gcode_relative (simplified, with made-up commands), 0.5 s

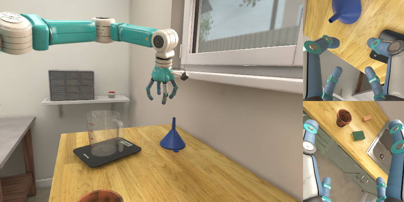R 379 -94 348, 32 72 -61, 88 -47 -11, 126, tips 0 -73 123, 72 0 123, 0 72 123, -72 0 123. L 359 633 227, -16 28 -94, 65 -69 -32, 61, tips 0 37 123, 37 0 123, 0 -38 123, -38 0 123. Camera 691 -4 343, -50 85 -18, 86 51 3

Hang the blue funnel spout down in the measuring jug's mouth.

T2 G91 G1 X15.2 Y62.3 Z-70.8 A6.8 B-7.9 C-0.2 S61.3
